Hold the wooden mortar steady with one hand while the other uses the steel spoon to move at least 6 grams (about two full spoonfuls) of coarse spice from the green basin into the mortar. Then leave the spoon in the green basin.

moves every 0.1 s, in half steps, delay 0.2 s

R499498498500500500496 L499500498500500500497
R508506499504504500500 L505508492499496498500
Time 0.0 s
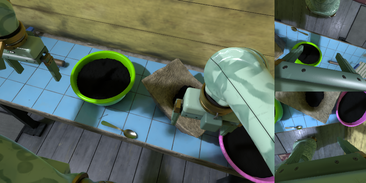C558 R538611292501600500597499477110e542547221 L429608330500600500403500523110e359566344

R525520499512512504486 L515522484499488496494
R545538500522520507500 L527542471498478494500
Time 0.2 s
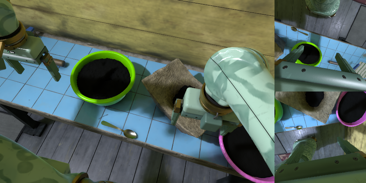C558 R539611292501600501597499476106e542547221 L429608330500600500403500523107e359566344

R559552504529528510490 L538562460497466491492
R565562508535534515500 L545576455493460488500
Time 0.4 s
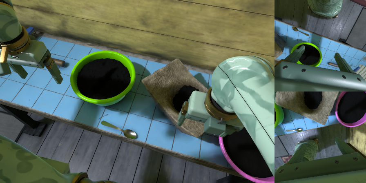C558 R542615292499600507596503471096e544550218 L431612328501600499401501517101e361568345

R565564514537536518490 L550582458492456484493
R560564518536534521500 L553586459489454481500
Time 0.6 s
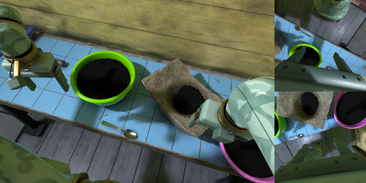C558 R551623293495597523590515458086e547562209 L437622322507600497400507499093e367578348

R555564522536534523490 L552586463485454478492
R547564529537534525500 L551584470483454477500e511612502
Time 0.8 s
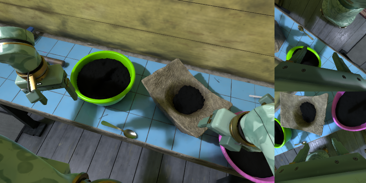C558 R556628294492594534584525452076e547565207 L441629319512599496402511486086e369582349

R543562535536534527496 L551584477480456475493e502618495
R536560538533532530500 L549580482479458472500e490618485
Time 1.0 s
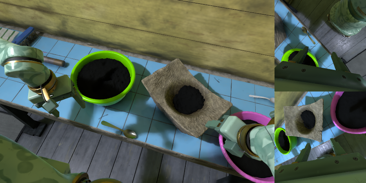C558 R563637298488585551572543445066e549574204 L448641314523597492409519464078e372599350

R530556540531528531500 L547576489477458472494
R521544535526522524500 L545574494474460471500
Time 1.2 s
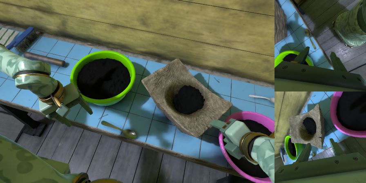C558 R566642301486579560562554444062e550577204 L453648312531594489415523452071e372606350

R514532527520516518500 L542572499472464470494
R506516515511510511500 L537568503469466469500
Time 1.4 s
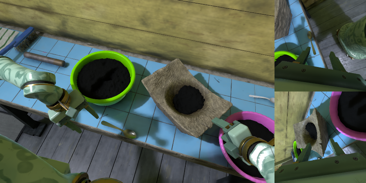C558 R570650306483568572548569446062e553586206 L459658310546588486429526434065e369624345

R502506506504504505500 L537566508467468470496
L536564510465472470500
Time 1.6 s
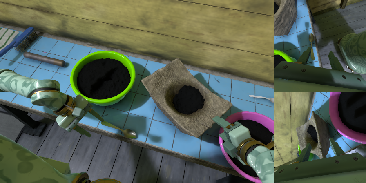C558 R571652308483564575543573448062e554588206 L463663310554582483438525425059e367631343

L535562515465474468500
R499498498 L530558519465476468500
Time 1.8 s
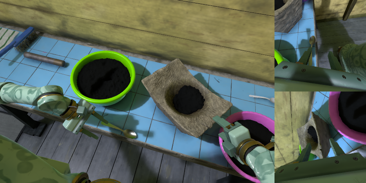C558 R571652308482563576542574448062e554589207 L467670311565573479450521416055e362642335

L527554520465480470500
L520544518471484474500
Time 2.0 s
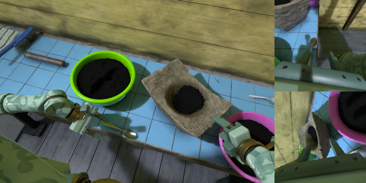C558 R571652308483563576542574448062e554589207 L472678312577559475462512408055e358655323

L513532517480488480500
L506516511488492490500
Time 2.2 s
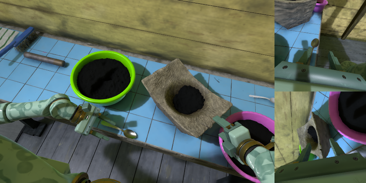C558 R571652308483563576542574448062e554589206 L474683314584548474468504405055e357659317

L502506506
hold
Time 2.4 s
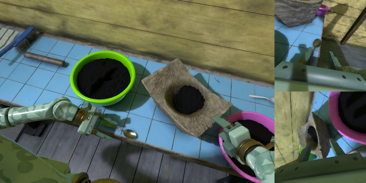C558 R571652308483563576542574448062e554589206 L475685315586543474471500404055e357661316

hold
hold
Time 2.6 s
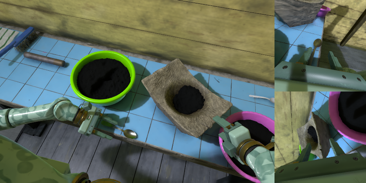C558 R571652308483563576542574448062e554589206 L475685316587543474472500404055e357661315

hold
hold
R499498498
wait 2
R499500503500500500496 L498500501499500498496
R495510515 L496508506499502498500
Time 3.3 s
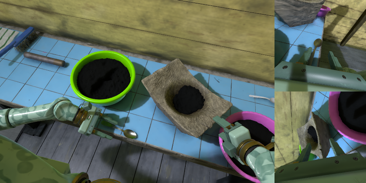C558 R571652308483563576542574448062e554589206 L475685316587543474472500404055e357661315

R492520529500500500494 L494516513499502498494
R492526535500500500494 L498516518
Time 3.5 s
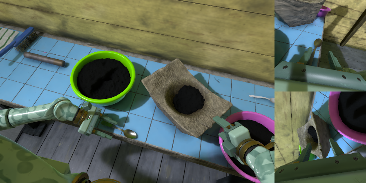C558 R570653310483563576542574448058e555589208 L475686316587542474471500404051e357661315

R491526533500500500494 L501514519500502500494
R492524529500500500494 L504510516
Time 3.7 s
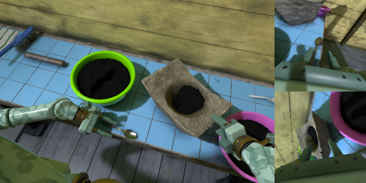C558 R570655313482563576542574448052e556590209 L475688318587542473471499404047e357661315

R494520524502500499494 L505506513500500500494
R497510514 L505502507
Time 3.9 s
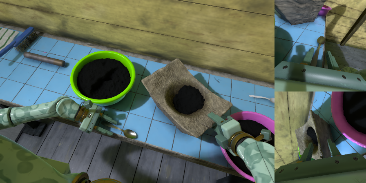C558 R569659317482563575542574448046e558592215 L475689320587542472470499405041e358661316

R497502503500500500494 L501502502502500499494
L500502500
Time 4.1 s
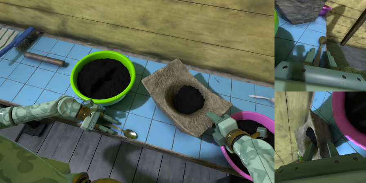C558 R568660319482563576543574448042e559593216 L476690321587542473470499405035e359661316

R499498498500500500494 L499504498500500500494
hold
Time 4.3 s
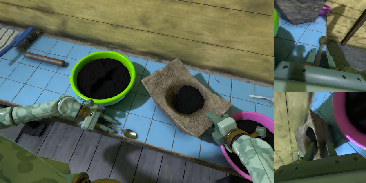C558 R568660319482563576542574448036e559593217 L476690321587541473470500405029e359661316

R500498500500502500494 L499504498498500501494
hold
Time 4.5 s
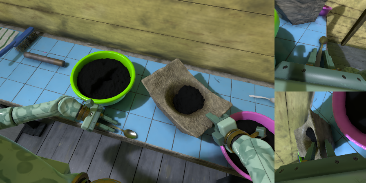C558 R568660319482563576542574448030e559593216 L476690321587541473470500405023e359661316

R499496503500500500494 L499504496501500502494
hold
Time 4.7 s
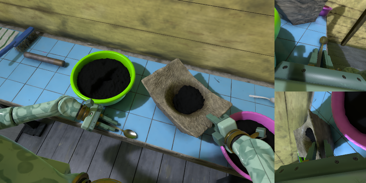C558 R569660319483563576542574447025e559593216 L476690322587541473470500405017e359661316

R499496503502500499494 L499504496498500501496
hold
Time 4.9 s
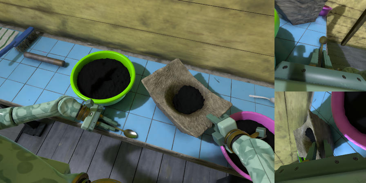C558 R569661319483564575542574447024e559593217 L476690321587541473470501404013e359661316

L499504498501500502496
hold
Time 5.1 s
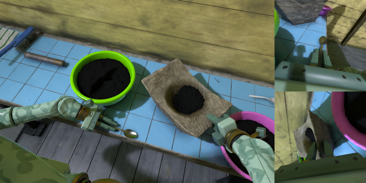C558 R569660319483564575542574447024e559593216 L476690321587541473470500404012e359661315

hold
L499504498498500501504
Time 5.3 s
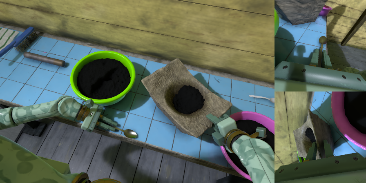C558 R569660319483564575542574447024e559593216 L476690321587541473470500404012e359661315

hold
hold
L499504498501500502500
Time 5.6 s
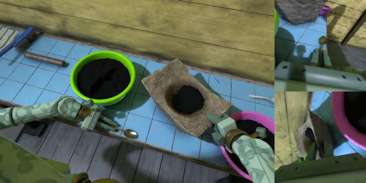C558 R569660319483564575542574447024e559593216 L476690321587541473470500404012e359661315

hold
hold
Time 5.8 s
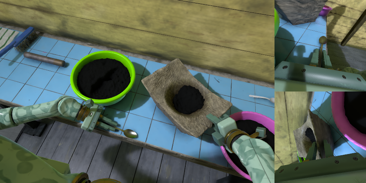C558 R569660319483564575542574447024e559593216 L476690321587541473470500404012e359661315

L493490486501500502490
L488474473
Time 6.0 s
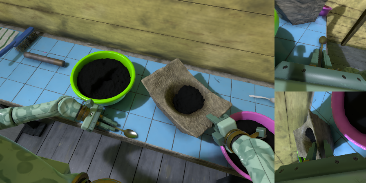C558 R569660319483564575542574447024e559593216 L476690321587541473470500404012e359661315

L483454472501496502500
L479442478500492506500
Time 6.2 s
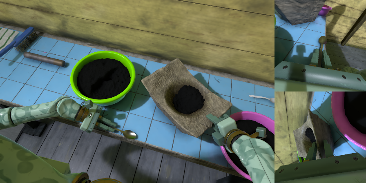C558 R569660319483564575542574447024e559593216 L474687318587542474471500404012e357661315

L474426499502484512500
L472412521504478518500
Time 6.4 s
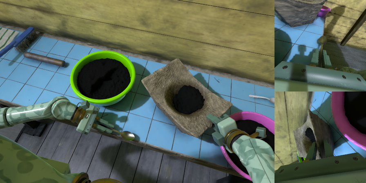C558 R569660319483564575542574447024e559593216 L472681316586544476474500404012e354660316

L468406535504474522500
L464408546504472522500
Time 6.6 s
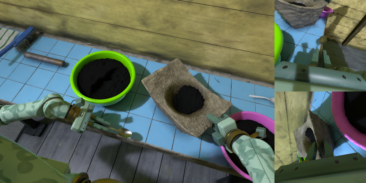C558 R569660319483564575543574447024e559593216 L470674317586548482479500402012e352659317

L460418560504472522500
L457432574505472524500
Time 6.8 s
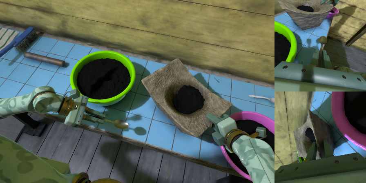C558 R569660319483564575543574447024e559593216 L465662323582557494492501400012e352653324

L453452586504474522500
L448468596503476520500
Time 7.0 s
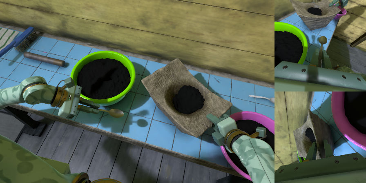C558 R569660319483564575543574447024e559593216 L460654331577564504503503400012e352646330

L449484602504478518500
L450492602504480516500
